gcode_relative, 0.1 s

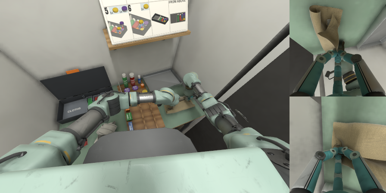R 534 -416 826, -6 -27 -96, 18 94 -28, 0, tips 0 -5 147, 6 3 148, -7 6 150. L 473 -263 915, 36 -51 -78, 76 65 -7, 0, tips 0 8 148, 6 -5 149, -3 -1 147. Base. Head -5 55. Camera 99 -9 1531, 57 -5 -82, -9 -100 0

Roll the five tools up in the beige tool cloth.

T1 G91 G1 X0.2 Y0.1 Z-1.5 A0.0 B0.0 C0.0 S34.5
T2 G91 G1 X2.3 Y0.1 Z-1.5 A0.0 B0.0 C0.0 S35.2
